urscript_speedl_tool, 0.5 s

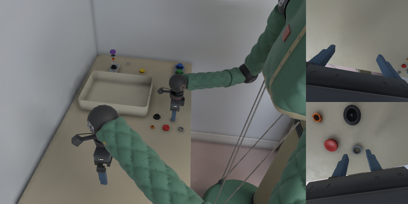R 154 958 1012, 0 100 0, 12 0 99, 46. L -114 728 515, 0 100 0, 12 0 99, 110. Base. Camera 1803, 3 65 76, 100 -4 0

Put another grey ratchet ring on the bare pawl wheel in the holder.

speedl(in_tool([0.002, 0.002, 0.056, 0.00, 0.00, 0.00]), a=5) # right
rq_move(148) # right
speedl(in_tool([0.000, 0.000, 0.000, 0.00, 0.00, 0.00]), a=5) # left
rq_move(0) # left
set_base([0.000, 0.000, 0.000])
